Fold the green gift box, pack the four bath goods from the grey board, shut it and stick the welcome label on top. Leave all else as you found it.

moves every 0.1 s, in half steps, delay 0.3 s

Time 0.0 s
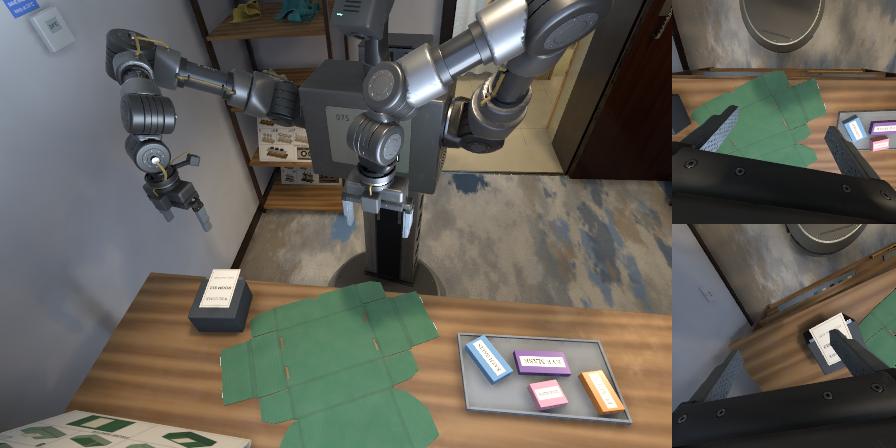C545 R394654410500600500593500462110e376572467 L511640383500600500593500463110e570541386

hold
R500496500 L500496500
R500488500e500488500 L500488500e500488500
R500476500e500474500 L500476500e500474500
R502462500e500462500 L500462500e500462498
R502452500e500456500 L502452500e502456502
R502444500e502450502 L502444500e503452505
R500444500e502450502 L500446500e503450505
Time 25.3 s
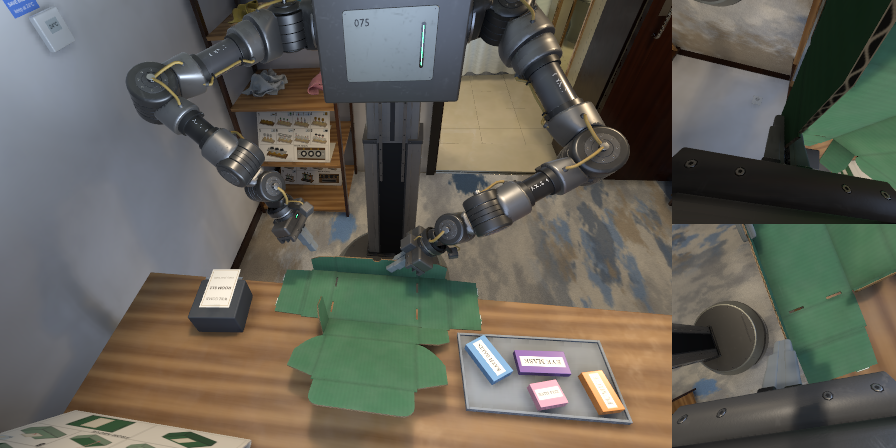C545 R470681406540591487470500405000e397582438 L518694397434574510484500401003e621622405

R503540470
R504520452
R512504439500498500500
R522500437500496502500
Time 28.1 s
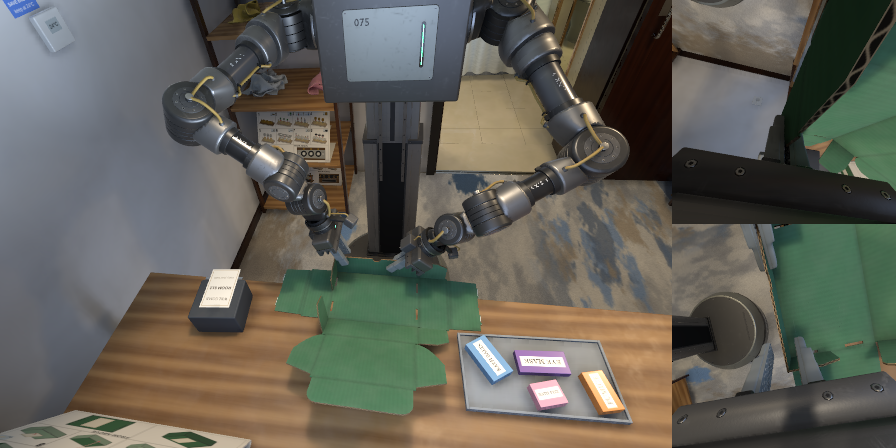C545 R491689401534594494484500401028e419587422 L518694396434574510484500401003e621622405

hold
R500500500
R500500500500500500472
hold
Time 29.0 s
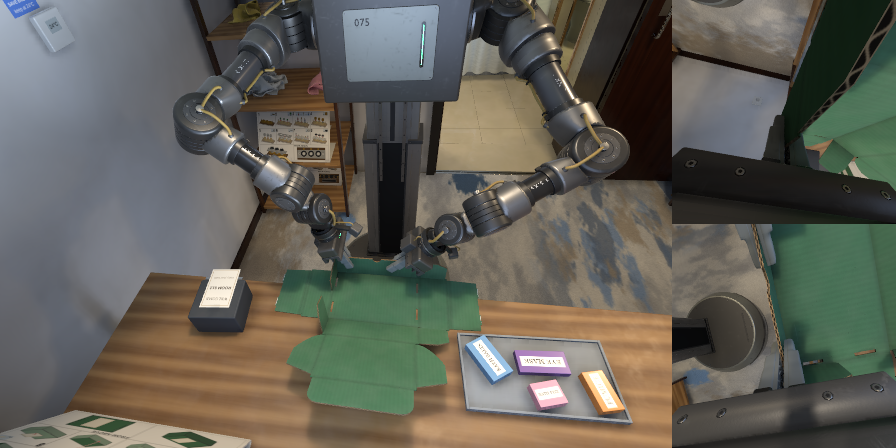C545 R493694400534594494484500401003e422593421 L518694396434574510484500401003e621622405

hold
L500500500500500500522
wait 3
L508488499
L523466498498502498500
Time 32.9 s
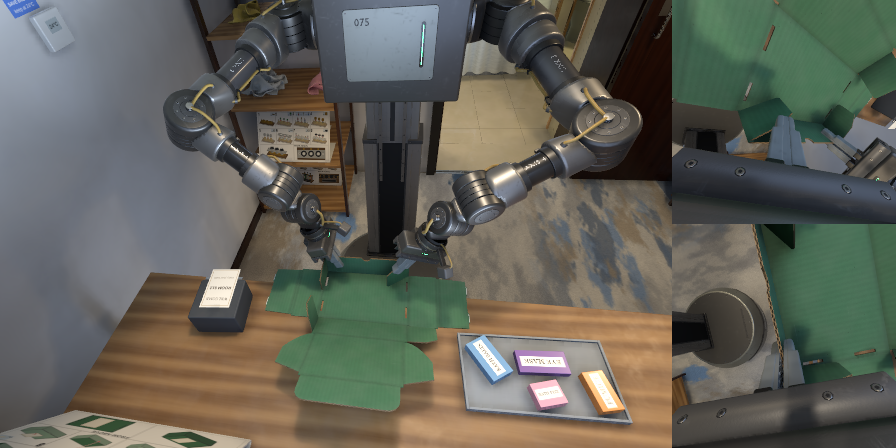C545 R486694402534594494484500401002e416592424 L523684387450586506413450493000e614600394

L567502422460550512500
L566506419458548511500e529488509
L556520414458546511500e510500504
L537534407460542512500e482518497
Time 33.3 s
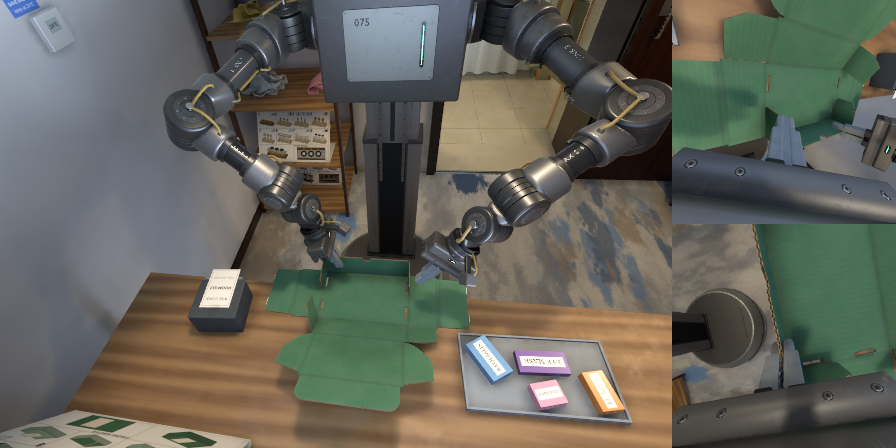C545 R486694401534594494484500401002e416592424 L535679373445583502422447533000e624594396

L517554406462534512500e459542493
L500564415466526511500
L484570439474518508500
L469568467483512503500
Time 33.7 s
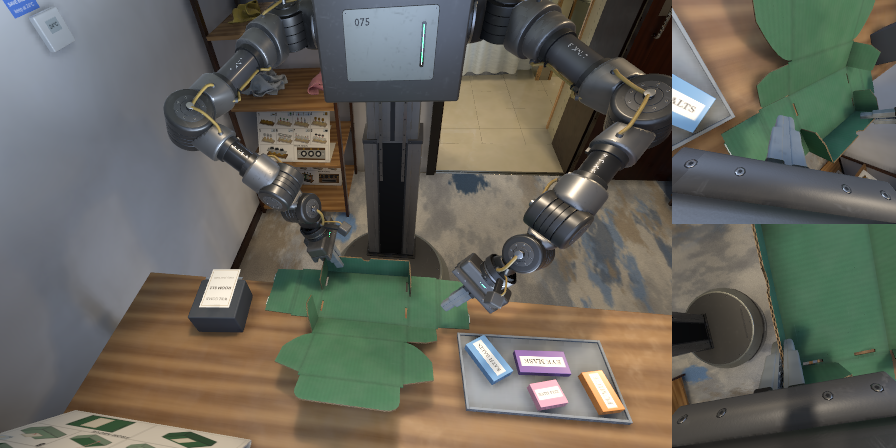C545 R486694402534594494484500401002e416592424 L546683356438578498442456569000e626594396

L460550498490506500500
L457524517
L467494531497502495500
L475470543499504492500
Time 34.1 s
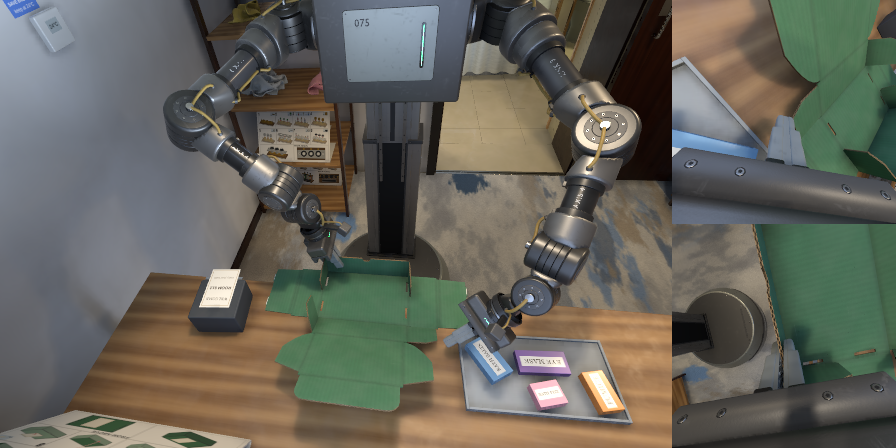C545 R486694401534594494484500401002e416592424 L544696343433574494456466583000e614606395

L469462552500506488500
L459464554501506484500
L453466541499506480500
L444470533500506478500
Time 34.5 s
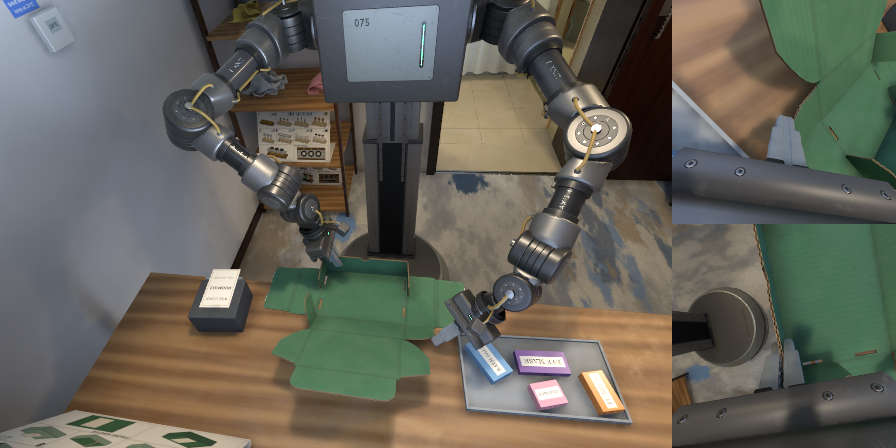C545 R486694402534594496483501401003e416592424 L539696346435576492456471585000e613604395

L437482524500506478500
L433494515499506480500
L434510506499506484500
L440524496498506488500
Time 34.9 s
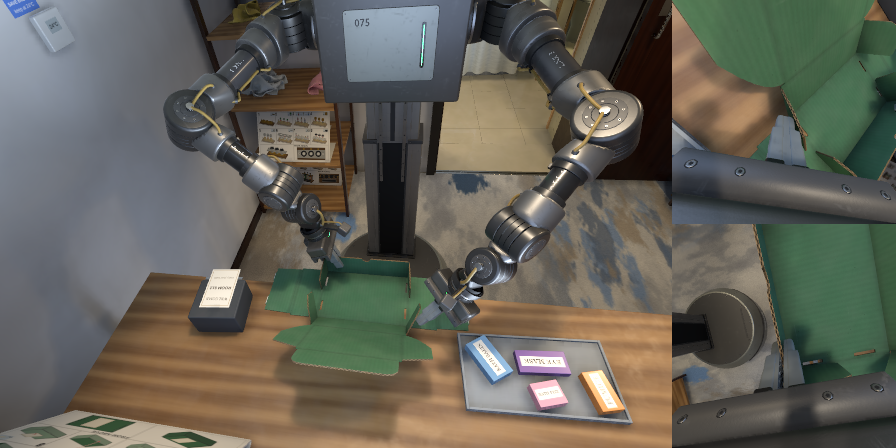C545 R486694401534594494483500401002e416592424 L530689355445583494456477587000e610595392

L449534490500506490500
L462538486499506492500
L476530488
L489516494498502498500
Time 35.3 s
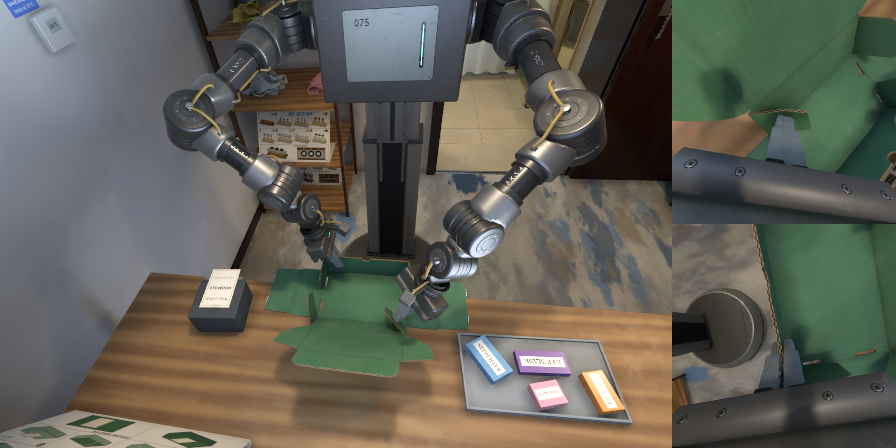C545 R486694402534594494484500401002e416592424 L519690357454589495457483589000e593594390

L503492505496508497500
L516468517493522495500
L527446531491540491540
L534432542488552486540
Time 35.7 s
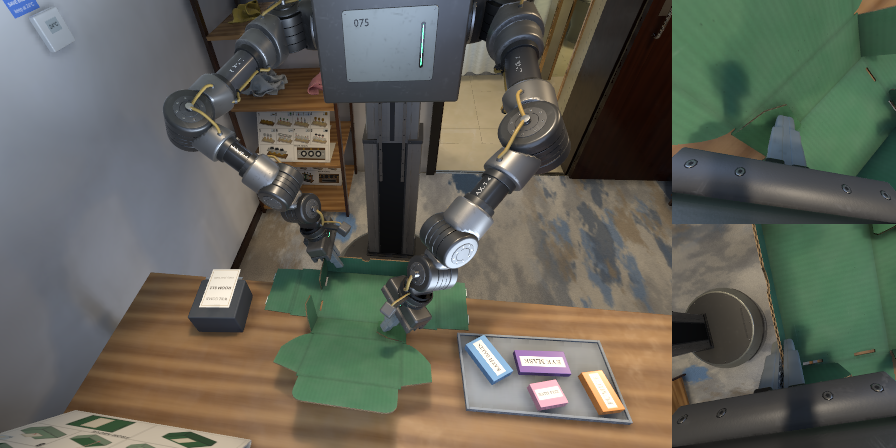C545 R486694401534594494484500401002e416592424 L512696355458591496460485590000e582598392

L539432547489556482540
L541442545490556476540e501426494
L537462532492546476540
L527480510495534481540
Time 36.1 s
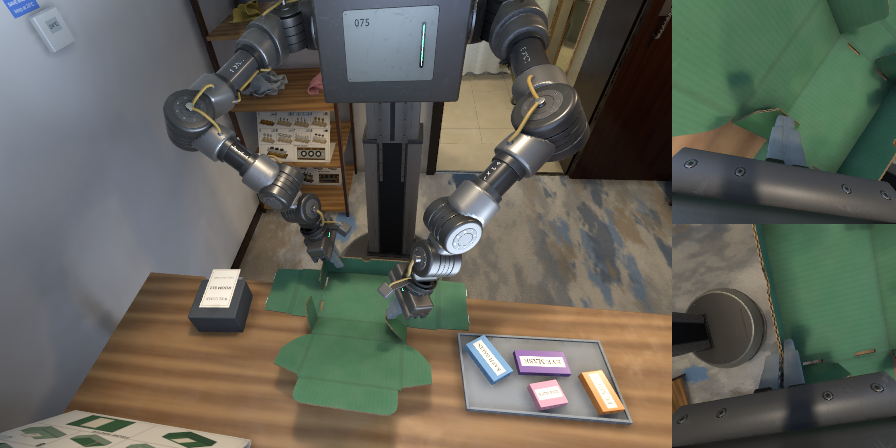C545 R486694401534594494484500401002e416592424 L516687360463593500481493598000e586587389

L519502481498520488500e480504501
L512520453499510494500e477532502
L506534448e473540504
L504538464
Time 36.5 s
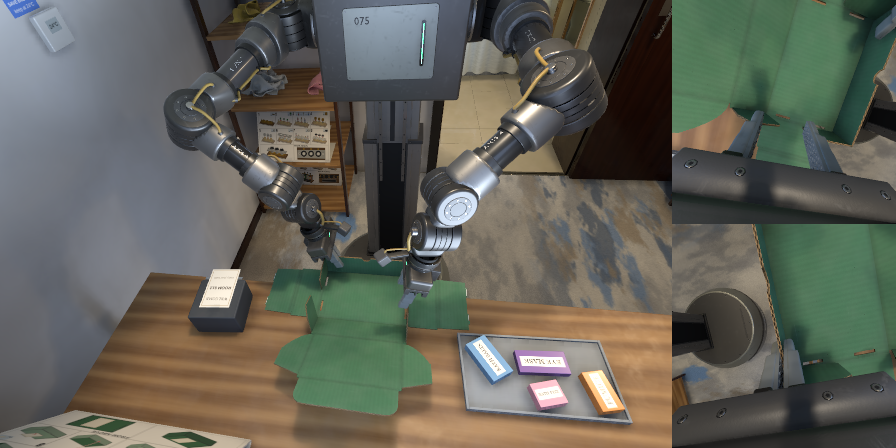C545 R486694401534594494484500401002e416592424 L523679366477597503512500599058e585576389

L505532497
L506516525
L509500542
L509494554
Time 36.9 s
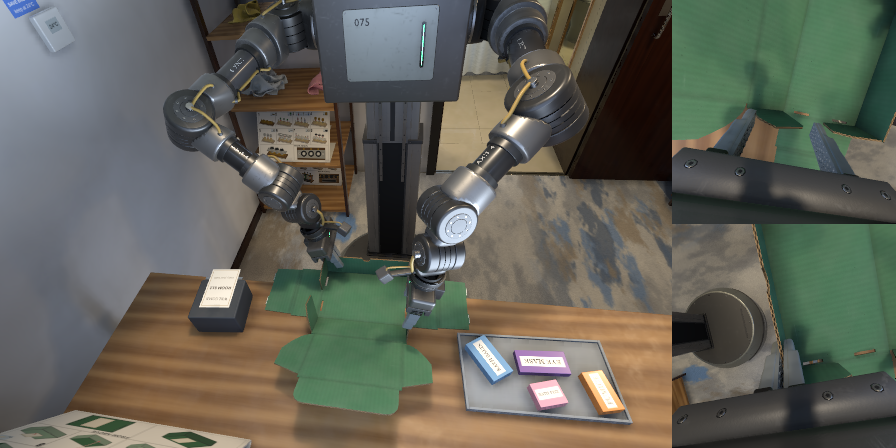C545 R486694401534594494484500401002e416592424 L525684358480598504516500599069e580582389

L509496558
L509504560
L509512554
L509516546
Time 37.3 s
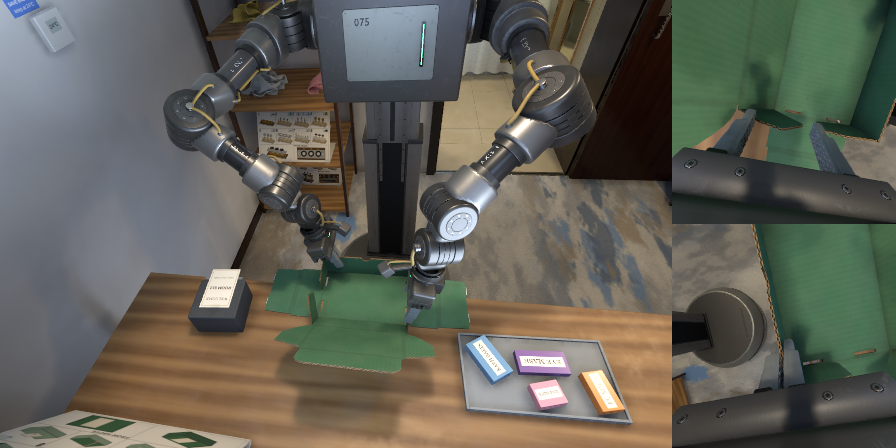C545 R486694402534594495484500401002e416592424 L526685364480598503516501599070e585581389

L507516532
L503510517
hold
hold
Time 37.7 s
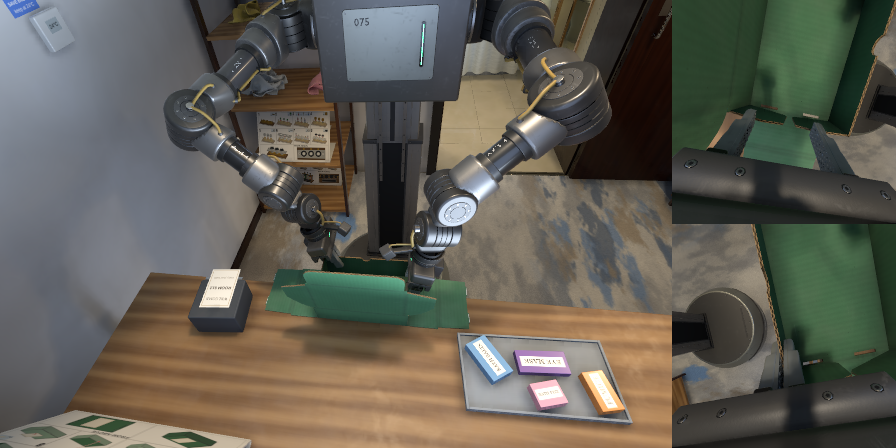C545 R486694402534594494484500401002e416592424 L528686375479598502516501599070e590581389

hold
L501510504502500500489
L501512504
hold
hold
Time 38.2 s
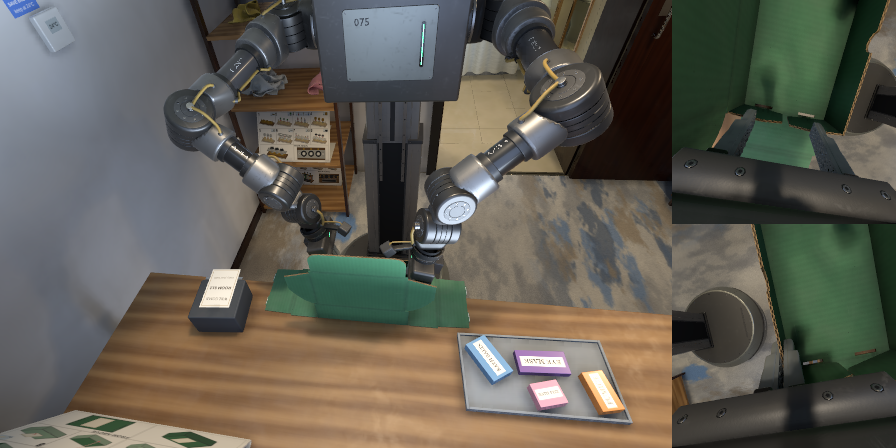C545 R486695402534594495485500401002e416592424 L528687376479598502516501599069e590582389

L500510500
hold
hold
R500500498500500500522
hold
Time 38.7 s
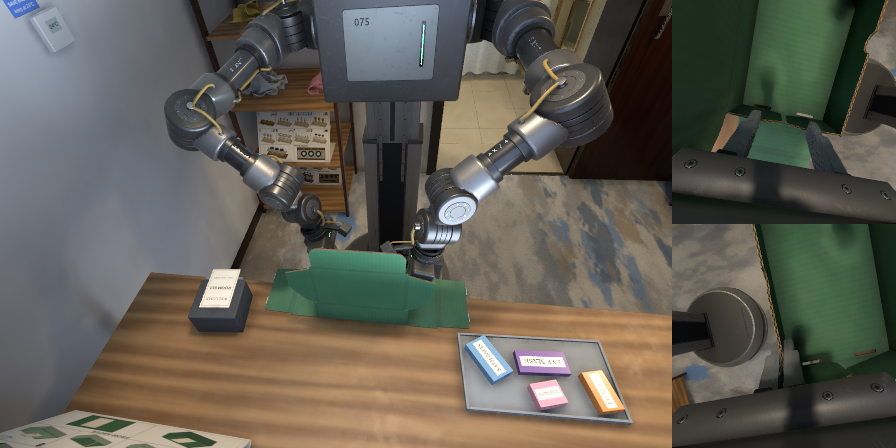C545 R486694402534594495484500401002e417592424 L528687377479598503516500599058e590582389

hold
R500500500
hold
hold
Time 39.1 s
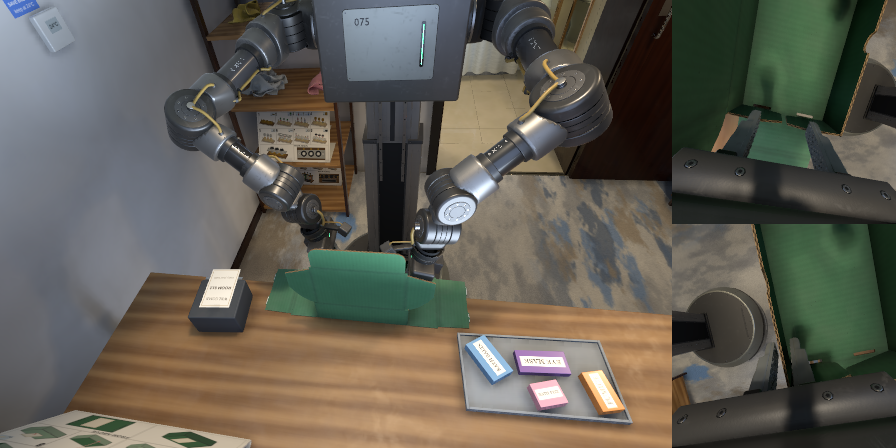C545 R486694402534594495484500401023e417592424 L528687377479598503516500599058e590582389

R494488499
R488464500e483464503
R482444501498502500517
R482440501500506500500
R482452497500516500500
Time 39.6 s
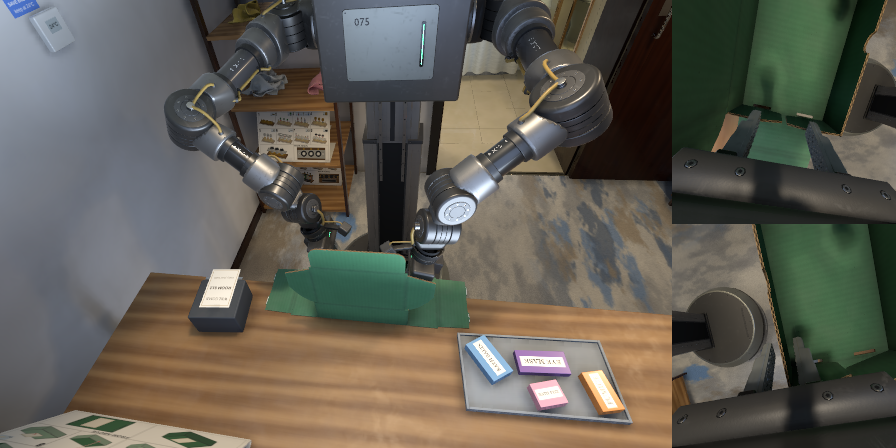C545 R486694402534594495484500401024e416592424 L528687377479598503516500599058e590582389

R487474492500530498500
R488492486498548498500
R488502484496564497500
R489504480496572497500
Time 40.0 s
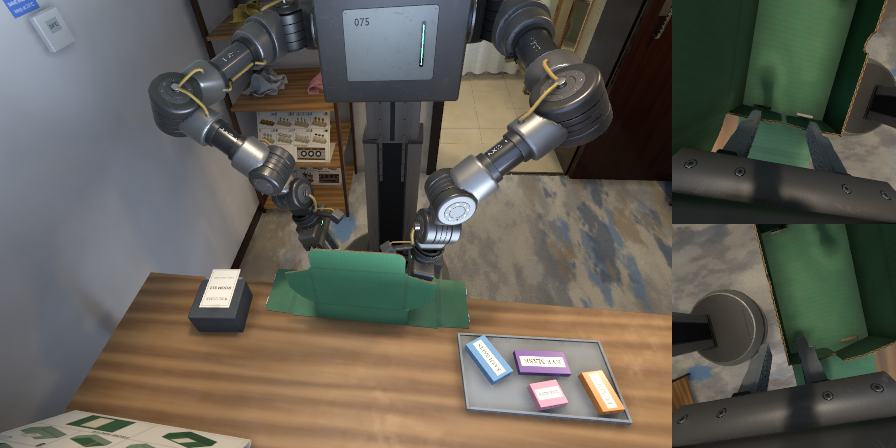C545 R483683402533594493480500402040e412583426 L528687377479598503516500599058e590582389

R487504480496576497500e506514499
R487502478496576497500e513510492
R487502478496578497500e523510485
R489504480496576497500e534512479
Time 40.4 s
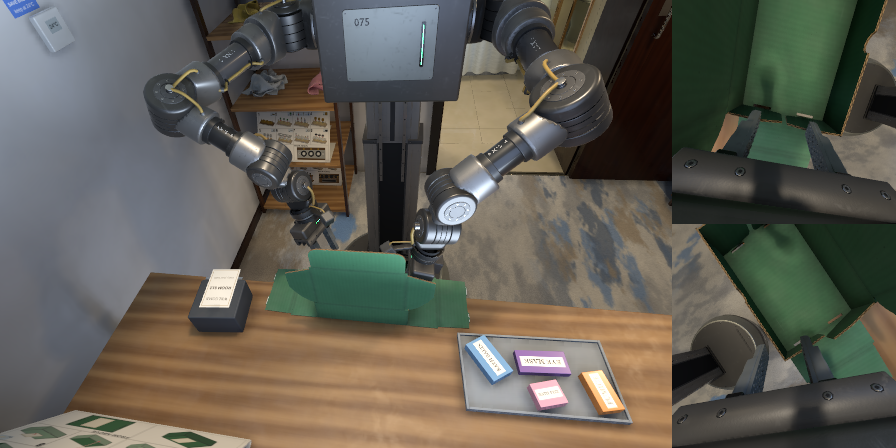C545 R480682399529593478443499418041e408586428 L528687377479598503516500599058e590582389

R487504480496576497500e543506472
R489502480496574497500
R489502480496570497500
R491504482496558499500
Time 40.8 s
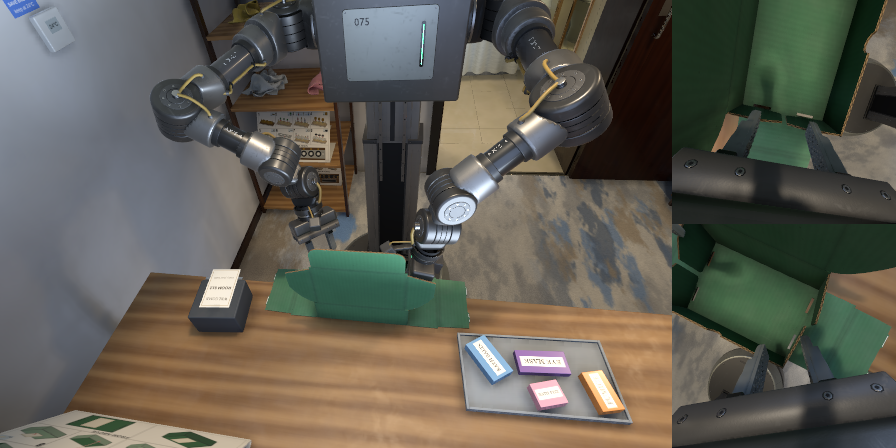C545 R478683395516592464410499457041e412588426 L528687377479598503516500599058e590582389

R492508485498544500500
R493520483500528500500
R494542477500514500500
R494560473
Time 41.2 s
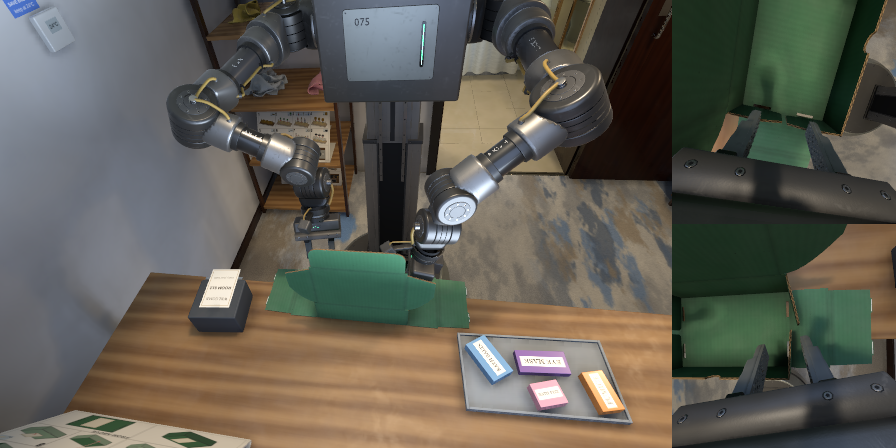C545 R476683392499591458400500502041e422589420 L528687377479598503516500599058e590582389

R495568469500502500500e507542505
R497562471e510534504
R498552475
R497534483500500500460
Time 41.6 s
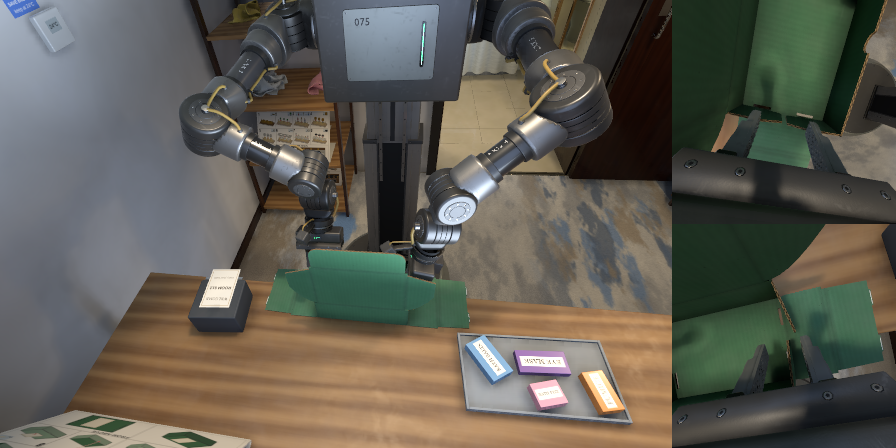C545 R475690388494591458401500515041e426594420 L528687377479598503516500599058e590582389

R499518492500500500460
R501506496500498500460
hold
hold
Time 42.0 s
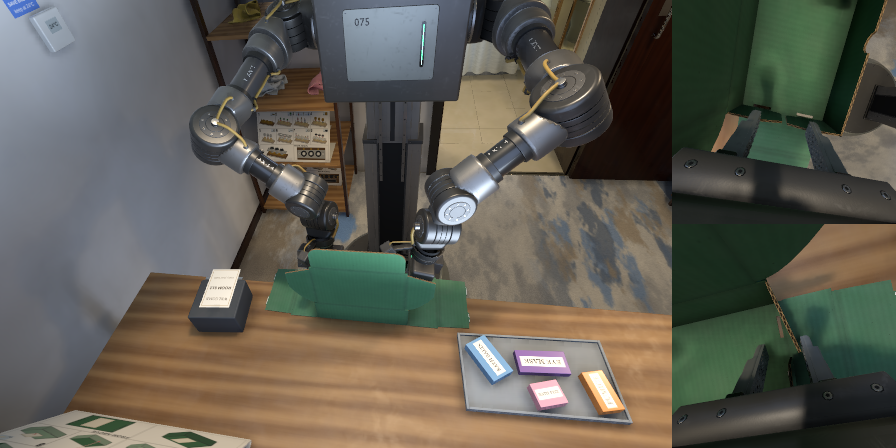C545 R474700383493591459401500516041e428601420 L528687377479598503516500599058e590582389

hold
hold
hold
R502500498500500500500 L516488501
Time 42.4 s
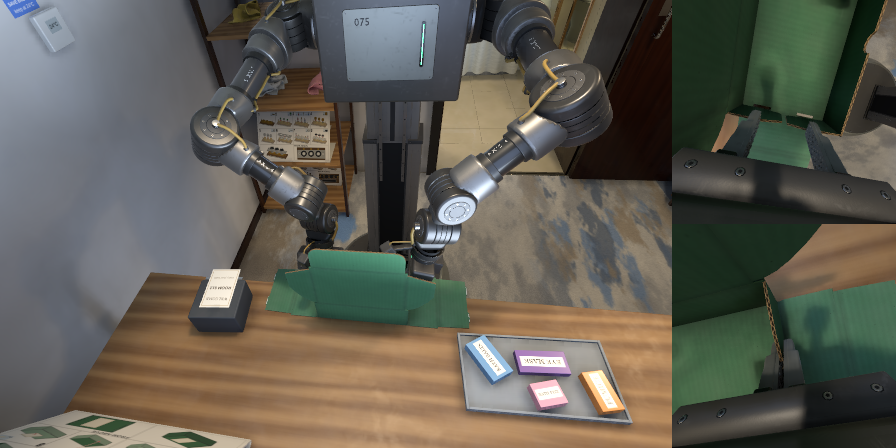C545 R474701382494591459401500515003e428601420 L528687377479598503516500599058e590582389

L528468502500498500460
R500500500 L537456508499490506460
L538464518495482515460
L540482529492468527500
L541498535490456537460
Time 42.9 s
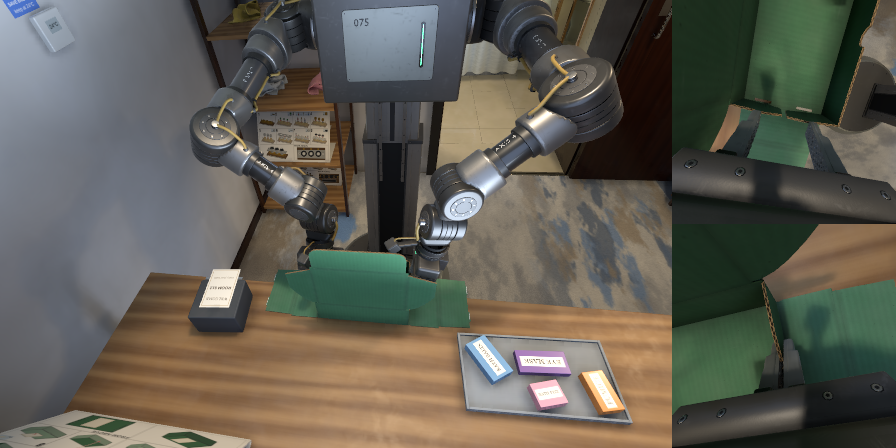C545 R474701382494591458401500515002e428601420 L531684377479598503515501599058e593580388

L544506542489448543472
L546506544488446547500
L547506546488444547500
L545506546488444547500e632600598
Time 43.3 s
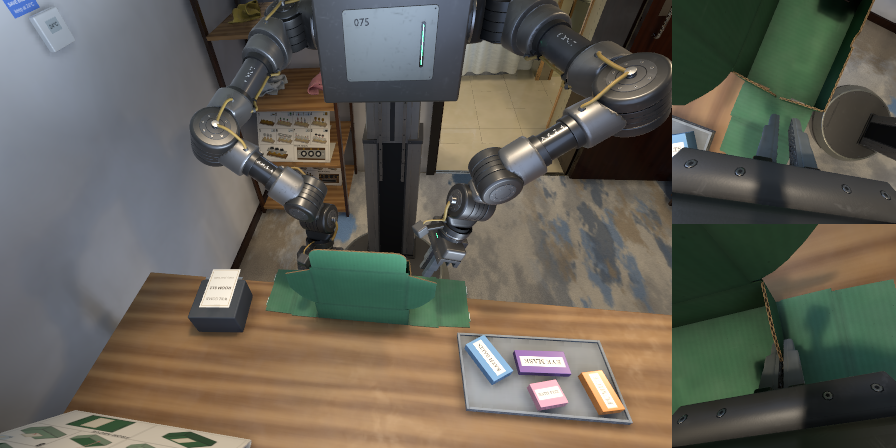C545 R474701382494591458401500515002e427601420 L539681383461592490491507599007e615581391

R500506500 L542516541484446546500e608616611
R500510500 L541528535483452544500
R500512500 L543550523477458541500
L543572511469462540500
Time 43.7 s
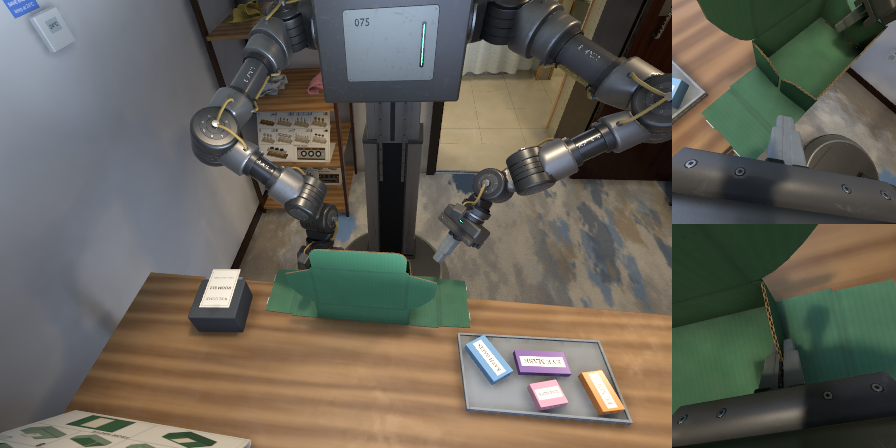C545 R474701382494591458401500515002e427601421 L548682392443575465452505588000e643598405

L539590506466466535500
L532596503467472529500
L518590499474482520500e446596556
L503578492e449564528
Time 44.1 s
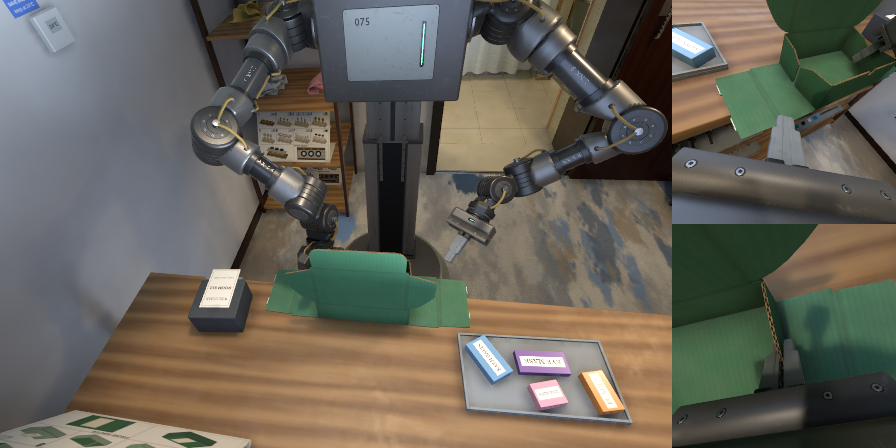C545 R474701382494591459401500515002e427601421 L556692396439551439429500570000e654623428

L486556475e457536503
L474530457e464516484
L470510447500500500500e470504473
L471500443
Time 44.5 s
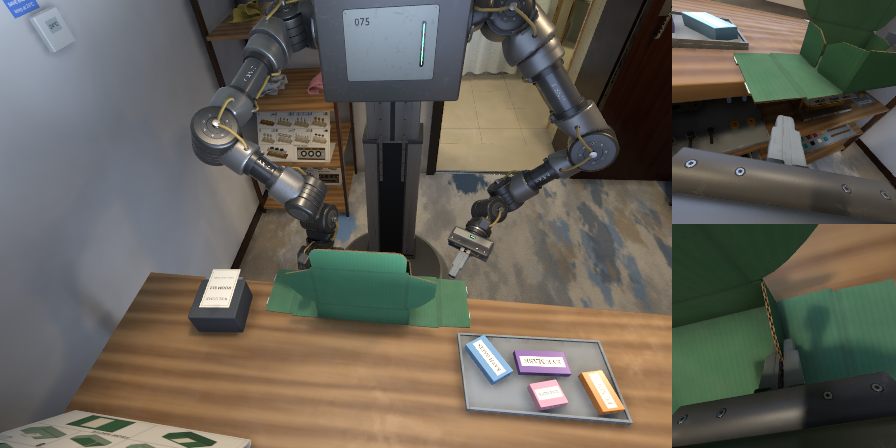C545 R474701382494591459401500515002e428601420 L560709395441535427422500562000e646642440

L475486453
L484466471
L494448487
L497438495
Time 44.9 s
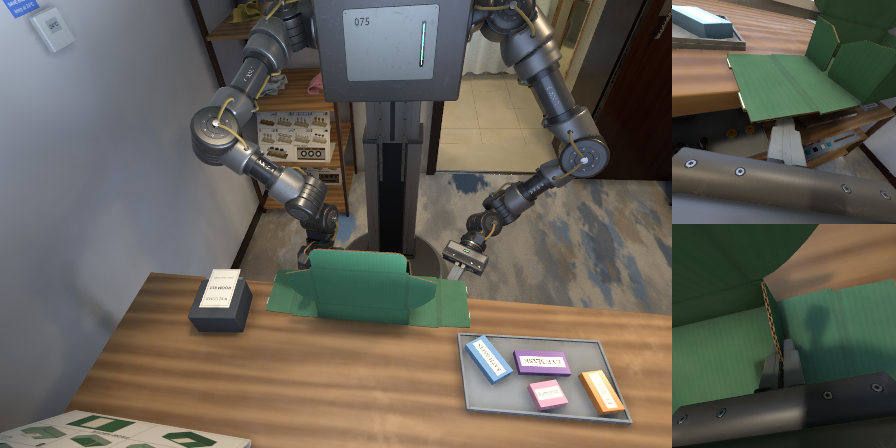C545 R474701382494591459401500515002e428601421 L555711385441534427422500562000e639644436

L496434497502500498500
L492430499505500497500
L484434497511500492500e519456469
L472440499523500483500e508448453
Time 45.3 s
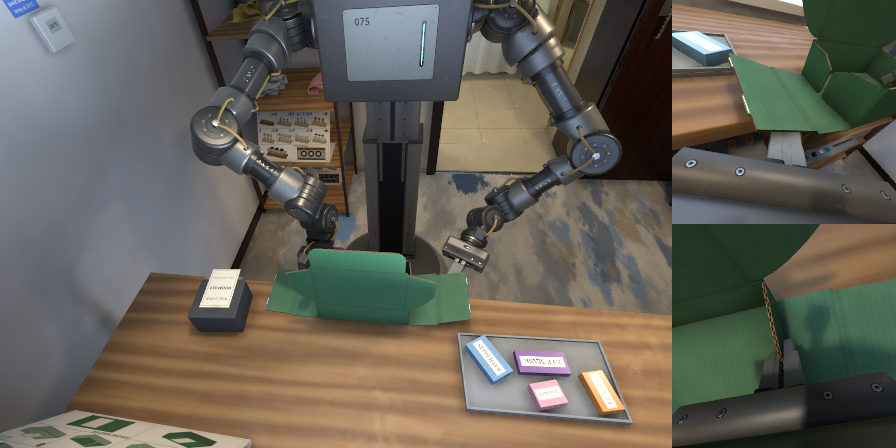C545 R474701382494591459401501515002e427601421 L553701383442535427422500562000e642639433

L464450498530498478500e494442438
R498512500500500502500 L462462496532494477500e477438427
L462474494532492479500e459424412
L467480493529490480500e447410404
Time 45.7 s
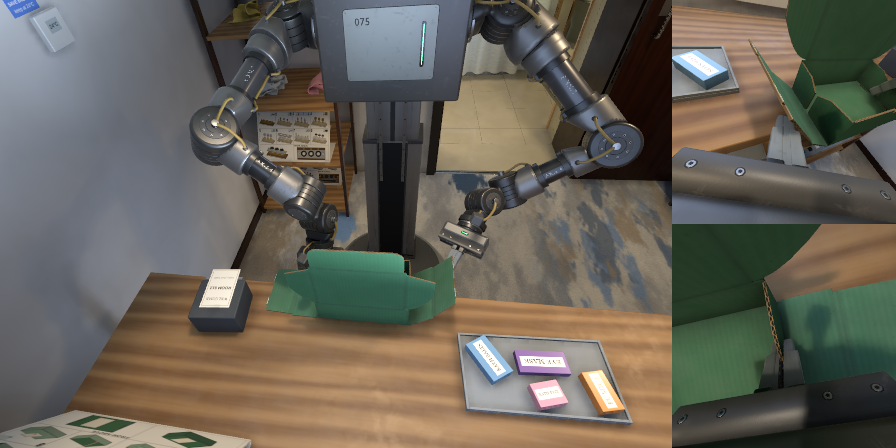C545 R474701382494591458401501515002e427601421 L549688383445547431422500562000e646631427

L475482490527490482500e436408409
L480486489525488484500e422416417
L484488485523488485500e410426429
L484488485525486486540e395428434
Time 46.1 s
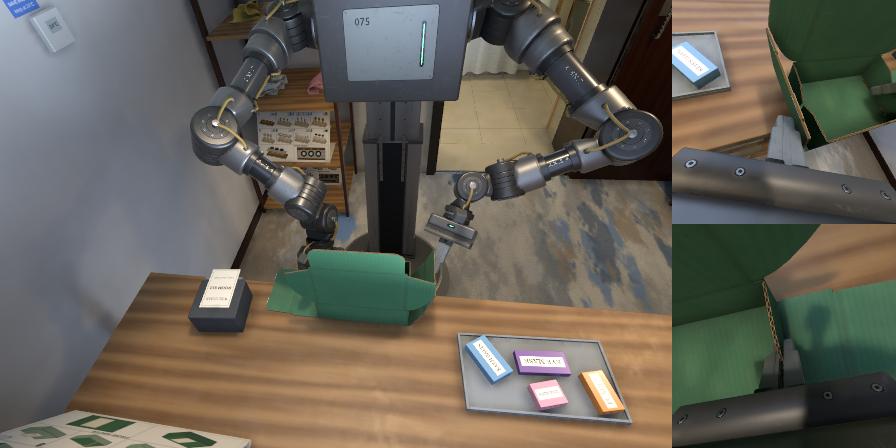C545 R474701382494591458401501516002e427601421 L543682383456567440418499558000e639617411

L482484483531478483540e376434441
L481482479538470480540e368432450
L479484480540464478540e378440462
L476488484540462480539e391444474
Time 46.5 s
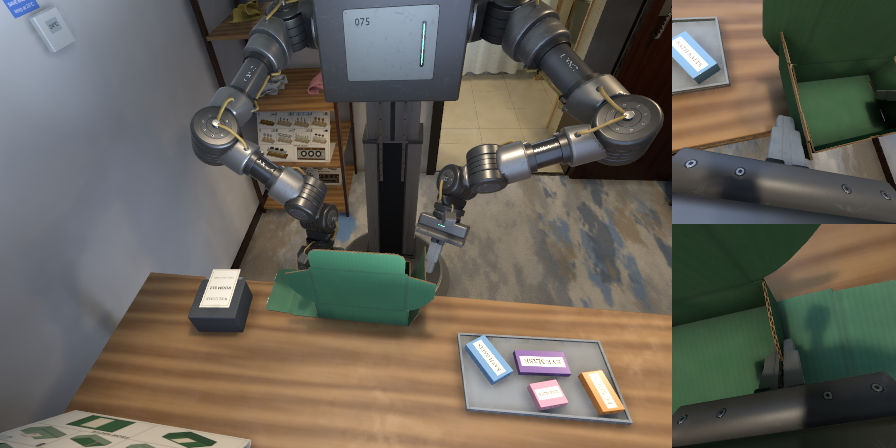C545 R474701382494591458401500516002e427601421 L539679381467579448414498551005e623603397

L477496494535464485500e405450485
R500512500 L472502498528468492500e422458492
L469514503519476495500e436474496
L469526503512484498500e447500502
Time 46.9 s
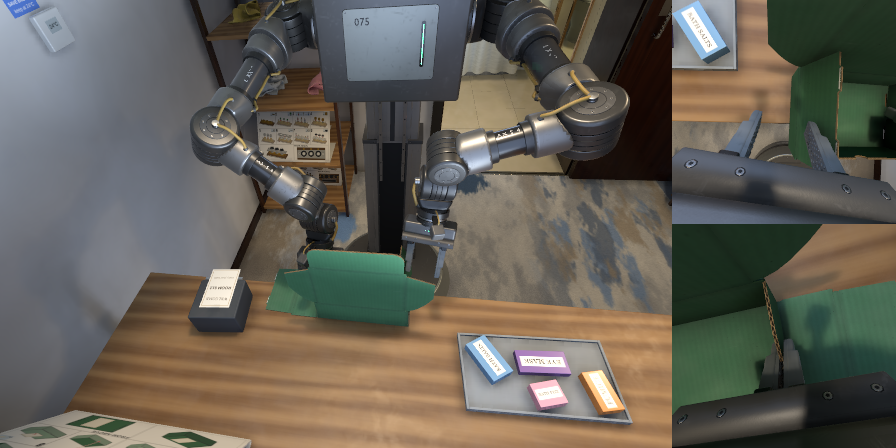C545 R474701382494591459401501516002e427601421 L535676378488593464405500530062e601591390

L473538504e461518504
L475546502502496500500
L482554501
L486558500
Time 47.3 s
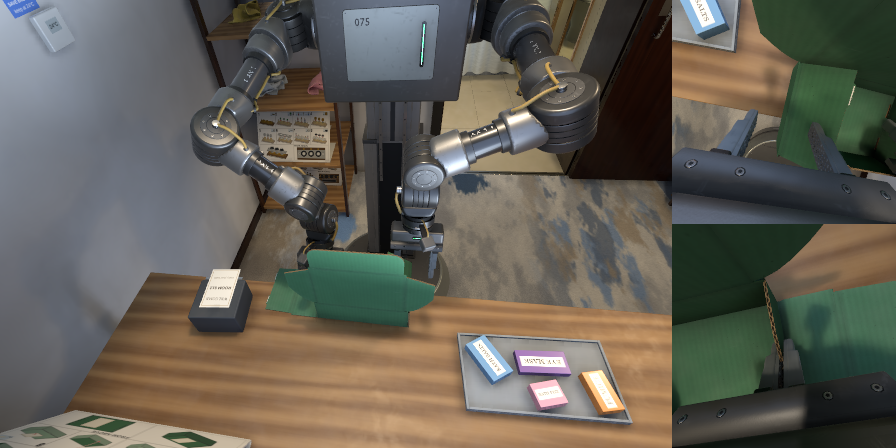C545 R474701382494591459401500516002e427601421 L530679378496596474401500516065e588585389

L496560499e496550510
L502560498e502550511
L509554497
L511546498500500500460
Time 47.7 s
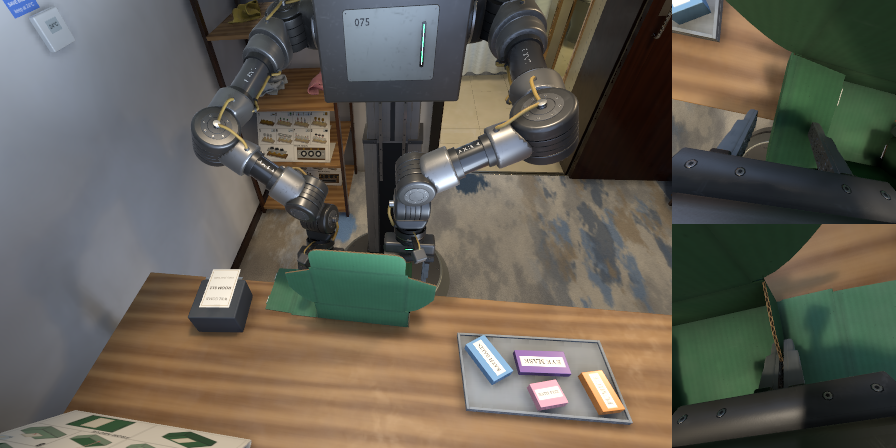C545 R474701382493591459401500516002e428601420 L527688379496597474401500515065e584592390

R500506502 L509530497500500498460
R500502502 L502514498500500498460
R500500502 L500502498500500500460
L504500499500500500469
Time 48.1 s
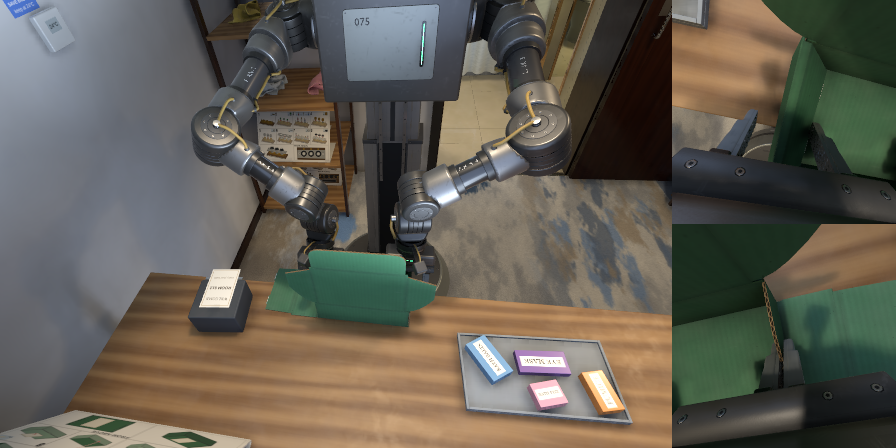C545 R474701382493591459401500516002e428601420 L529698379496597474401500515060e584600392

L508508499
L502518500
L498524500500498498500
L498528500
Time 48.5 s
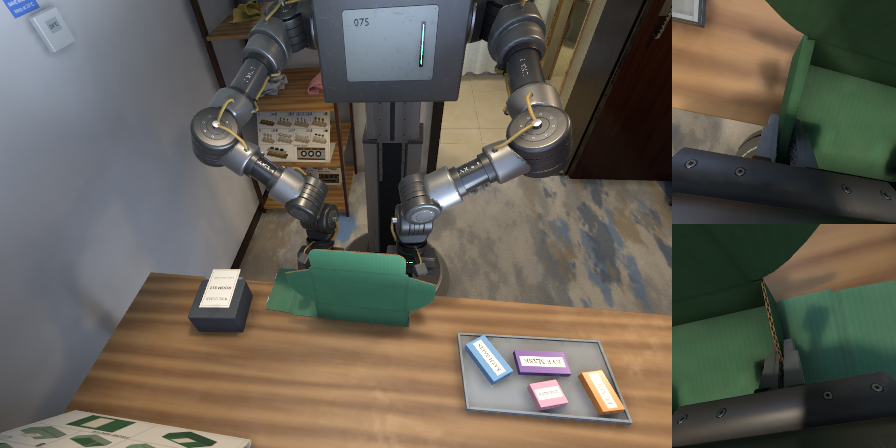C545 R474701382493591459401500516002e428601420 L529699378495597475401499516010e585601392

L498526500502498500497
hold
L500514500
L500506500500498500495
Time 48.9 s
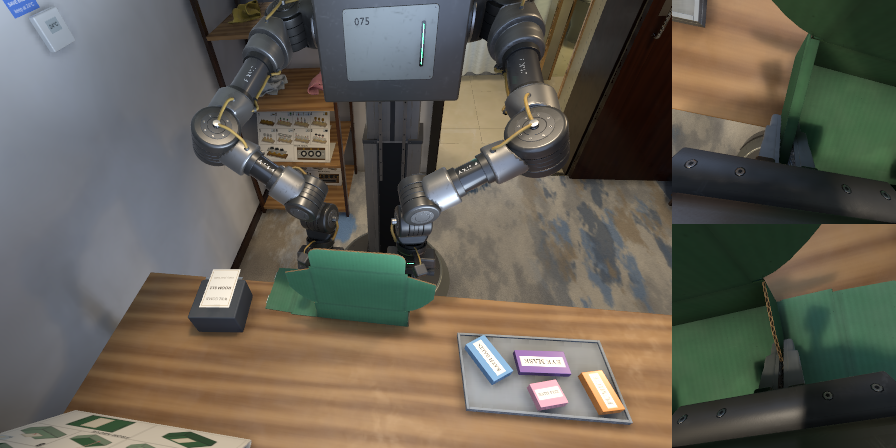C545 R474701383493591458401500516002e428601420 L529700378496597474401500516010e584602392

hold
R500500498
hold
hold
R500500500500498500528 L498506500
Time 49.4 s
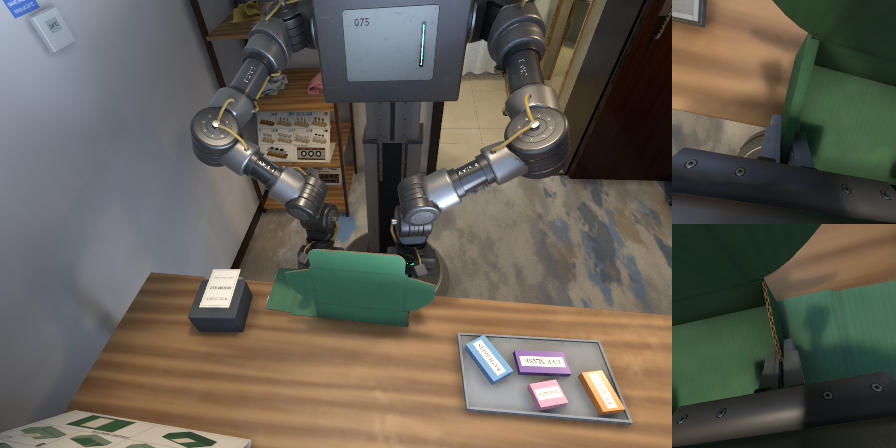C545 R474701383493591459401500516002e428601421 L529700378496597474401500516009e584602392

hold
hold
hold
hold
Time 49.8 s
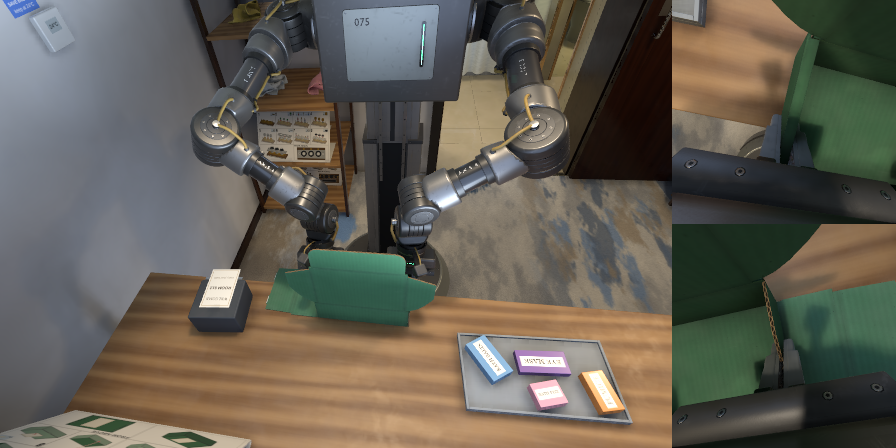C545 R474701382493591459401500516003e428601421 L529700378496597474401500516009e584602392

hold
R501488504
R504464515
R504440523
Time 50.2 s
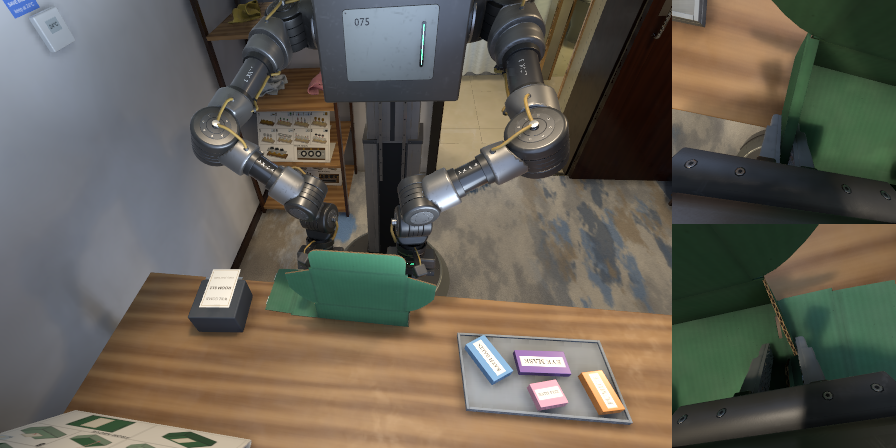C545 R474701383493591458401500515030e427601421 L529700378496597474401500516009e584602392

R505426529
R503428533498498500470
R500438536494492499500
R492460537488478496500 L504506501
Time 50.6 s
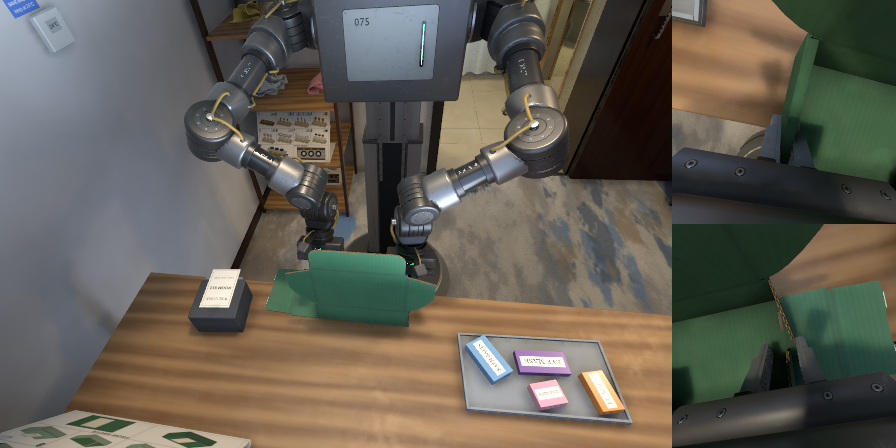C545 R474693386494591458401500515030e426597420 L529700378496597474401500516009e584602392

R484482538481464495500e413504549 L514506500
R477498541475456494500e384524581 L525506498
R479502539475458494500e377536600 L525506498
R482500534477462494500e380546616 L523506498
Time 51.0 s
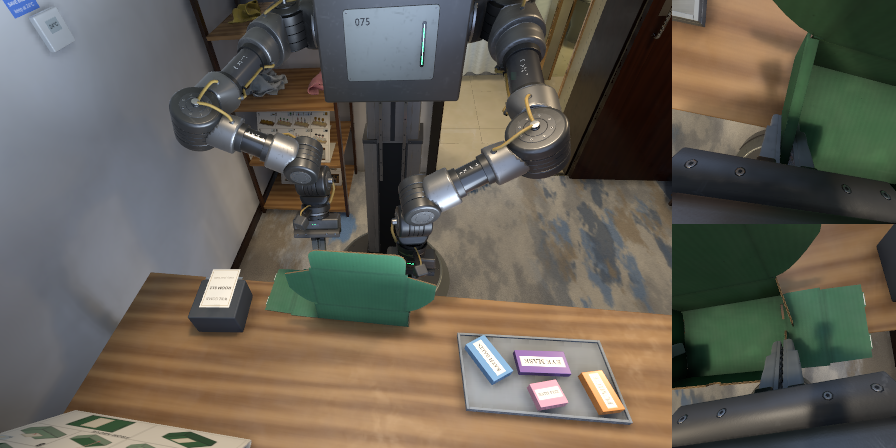C545 R474682393499588453400502505000e421590421 L529700378496597474401500515009e584602392

R485500532477464494500e394556627 L522506500
R481502531475464494500e410560633 L525506498
R478508533471462491500e428558632 L523506498
R475514532465464490500e445554625 L523506498
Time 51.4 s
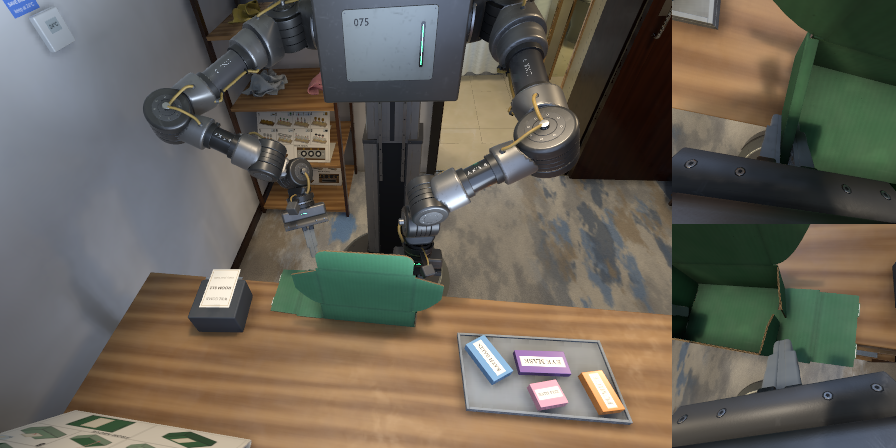C545 R470682401517579442403504477000e399596438 L533700378496597474401500515009e589601392

R471538530458480487500e476576610 L516506499
R466564525452500484500
R462588522452514482500
R463598516456522481500
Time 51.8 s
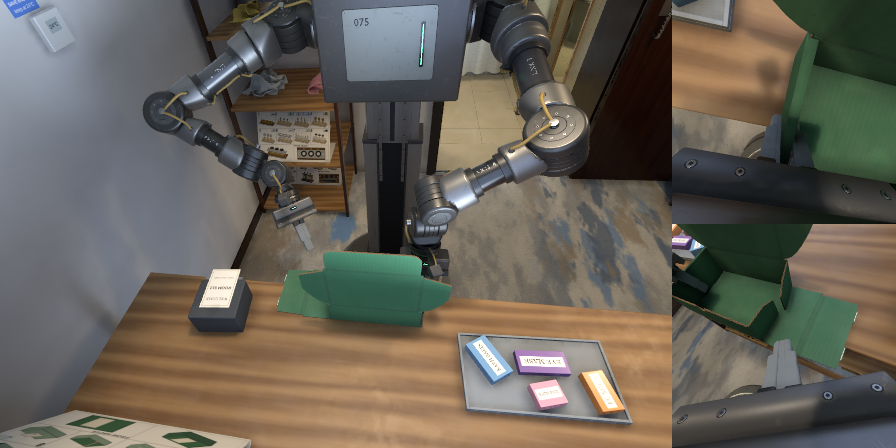C545 R466684408536566434411502454000e385607463 L537700378496597474401500515009e592601392

R476594508468518487500
R492582499483510493500
R502556476
R507532455e529520470
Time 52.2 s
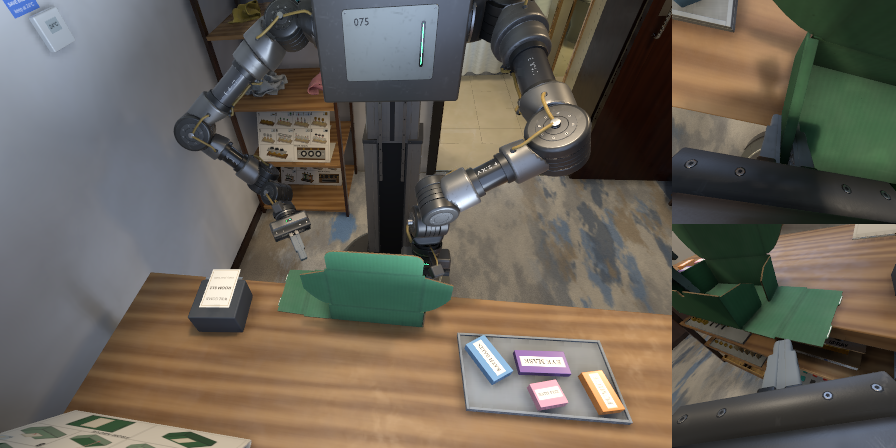C545 R460701412536539415408501462000e390628478 L537700378496597474401500515009e593601392

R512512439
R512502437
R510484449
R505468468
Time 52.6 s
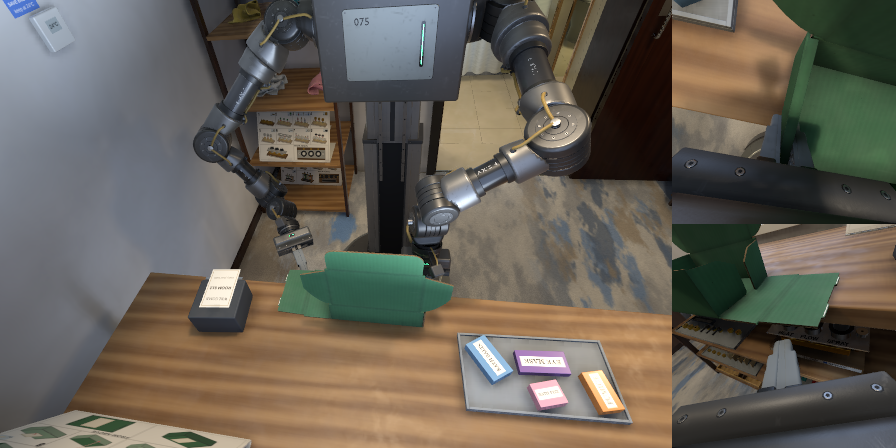C545 R460711406534534412407500464000e399639478 L537700378496597474401500515009e593601392

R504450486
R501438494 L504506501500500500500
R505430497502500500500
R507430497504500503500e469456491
